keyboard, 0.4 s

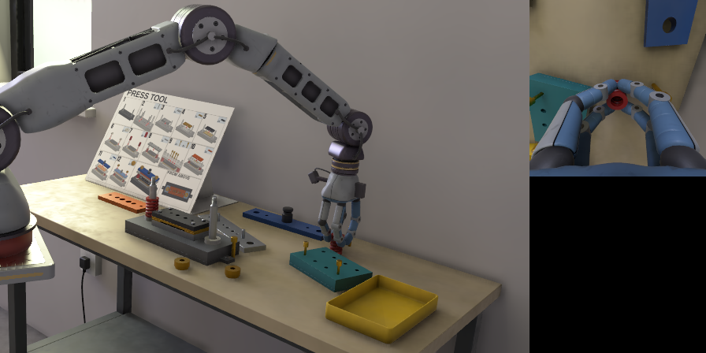R 199 470 1332, 0 100 -1, 62 0 78, 0, tips 19 -8 146, 18 7 146, -18 10 147, -18 -10 146. Camera 1308, 2 25 97, 100 -8 0

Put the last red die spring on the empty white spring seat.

> a50 r46 s12 middle 0 1 0
